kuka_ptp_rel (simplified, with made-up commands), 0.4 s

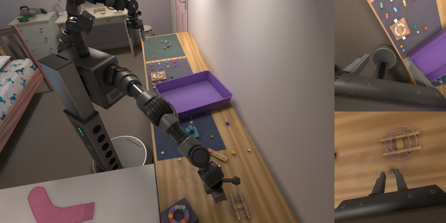R joints 62 115 -137 45 -6 51 -70, -86 -922 48, 19 -18 -97, -71 -71 -1, 26. L joints 156 -9 -135 89 -26 65 -159, 457 -16 368, 0 0 -100, 0 -100 0, 110. Torso joints 634. Base. Camera -482 -1016 926, 55 47 -69, 59 -81 -8

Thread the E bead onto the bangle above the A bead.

R: PTP_REL {A1 0.41, A2 -0.08, A3 -0.37, A4 0.05, A5 0.01, A6 -0.26, A7 -0.04}
